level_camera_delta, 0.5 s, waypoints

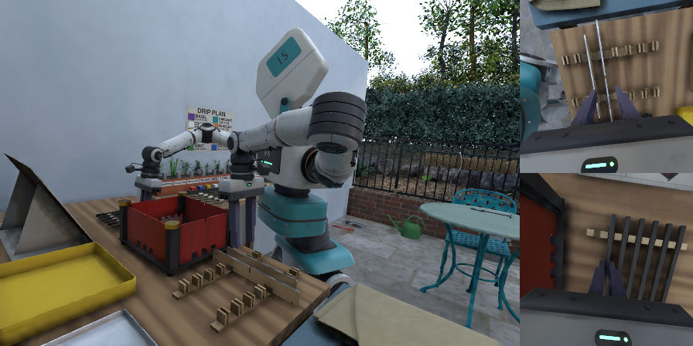R -441 358 977, -10 99 -11, -76 0 65, 10. L -25 279 652, 8 99 -7, -65 0 -76, 45. Base. Camera 387, 1 14 99, 100 -7 0

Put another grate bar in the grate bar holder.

R500500500500500500511 L500500500 B500500500
